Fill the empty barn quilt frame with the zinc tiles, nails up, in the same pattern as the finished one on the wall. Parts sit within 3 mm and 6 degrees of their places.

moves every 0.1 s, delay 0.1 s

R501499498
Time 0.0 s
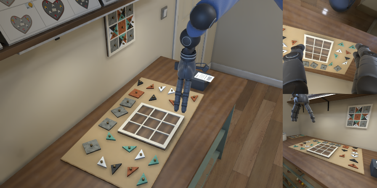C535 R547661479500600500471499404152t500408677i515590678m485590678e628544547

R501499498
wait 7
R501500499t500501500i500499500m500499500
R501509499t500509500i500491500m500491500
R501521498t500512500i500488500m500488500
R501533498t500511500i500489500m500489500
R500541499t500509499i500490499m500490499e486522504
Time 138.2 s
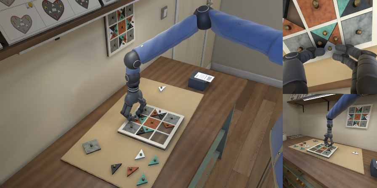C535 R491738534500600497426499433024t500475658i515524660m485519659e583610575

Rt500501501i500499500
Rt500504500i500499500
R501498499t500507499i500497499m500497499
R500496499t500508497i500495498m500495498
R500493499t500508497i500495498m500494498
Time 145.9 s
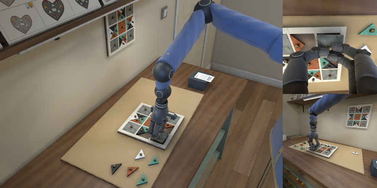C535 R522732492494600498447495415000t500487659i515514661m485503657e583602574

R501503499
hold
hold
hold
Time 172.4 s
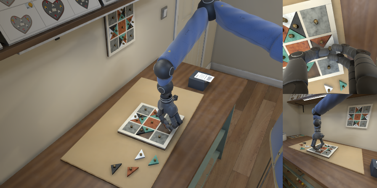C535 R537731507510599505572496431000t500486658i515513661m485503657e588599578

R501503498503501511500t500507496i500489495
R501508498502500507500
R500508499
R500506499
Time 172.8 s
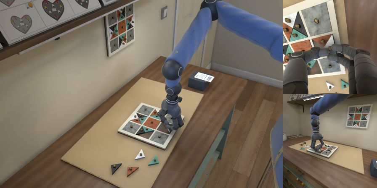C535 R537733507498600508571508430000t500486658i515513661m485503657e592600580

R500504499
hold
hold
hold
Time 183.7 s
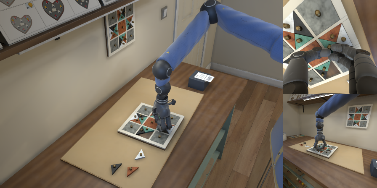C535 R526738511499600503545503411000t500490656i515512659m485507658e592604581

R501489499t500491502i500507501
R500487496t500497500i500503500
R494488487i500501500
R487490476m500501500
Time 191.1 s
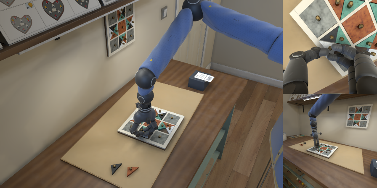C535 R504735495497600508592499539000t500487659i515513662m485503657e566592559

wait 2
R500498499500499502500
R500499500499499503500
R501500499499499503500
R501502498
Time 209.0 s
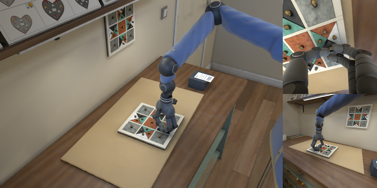C535 R529735504496599491566496425000t500488658i515515660m485502658e600608585

R500499499500497500500
R500500500501495500500
R500501500
R500502500
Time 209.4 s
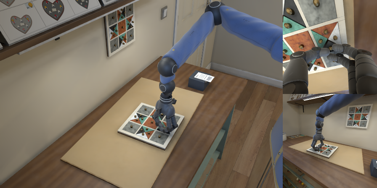C535 R529735504496600491569497428000t500488658i515515660m485502658e599608585

R502502501
R503500502
R503500501501499499500
R502501499502499498500
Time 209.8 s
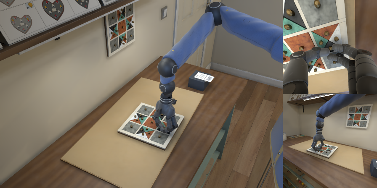C535 R530736505496600492569497428000t500488658i515515660m485502658e600608585

R500501498503500498500
R499501499504500499500
R499501498505500498500
R500502496506500497500
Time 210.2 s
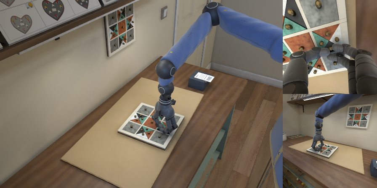C535 R529737505499600496570498428000t500488658i515515660m485502658e596608583

hold
hold
hold
Rt500505497i500492496
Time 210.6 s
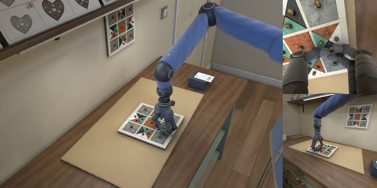C535 R529738504501600500570500428000t500488658i515515660m485502658e591607580

R501498499t500502499i500497499m500499500
R500495498t500499500i500501500m500501500
R500491498t500498500i500502500m500502500
R501486499t500496500i500504500m500504500e502492500
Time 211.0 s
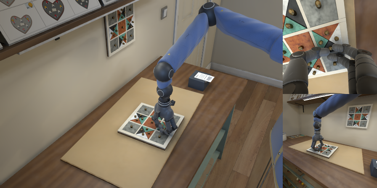C535 R529737504501600500570500428000t500488658i515515660m485503658e591607580

R502481498t500492500i500508500m500513501e503487501
R507474493t500485501i500515500m500518501
R514468487t500480502i500520506m500523502
R523468478i500514503m500519502
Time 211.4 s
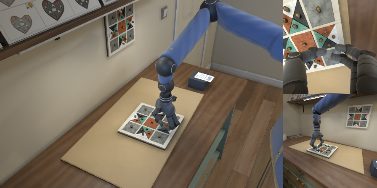C535 R531728503501600500570500428022t500477659i515526661m485516658e592602580

R530468471t500490501i500506499m500515501e499482496
R534471466i500500496e493470490
R536474465e491470488
R538478464t500500499e491479489
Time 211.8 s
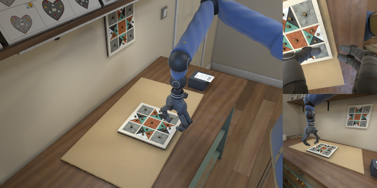C535 R544716491500600501570501428048t500464660i515535661m485533660e591592579

R537481466500500499500t500501498e490486490
R530485472
R522490478t500500499
R513495487
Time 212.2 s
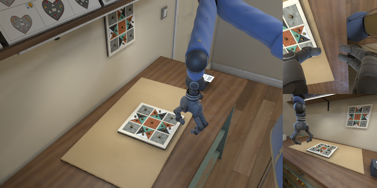C535 R558709478500600501570501428048t500464658i515535660m485534660e586584574

hold
hold
hold
hold
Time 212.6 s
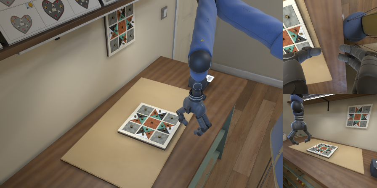C535 R560708477501600501570500428048t500464658i515535660m485534660e585584572

hold
hold
hold
hold
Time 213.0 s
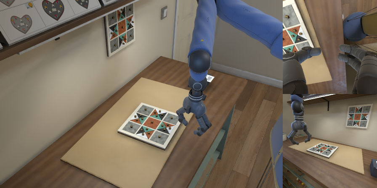C535 R560708476501600501570500428048t500464658i515535660m485534660e584584572

hold
hold
hold
hold
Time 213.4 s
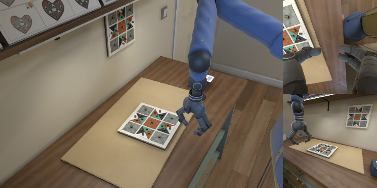C535 R560708477501600501570500428048t500464658i515535660m485534660e585584572

done
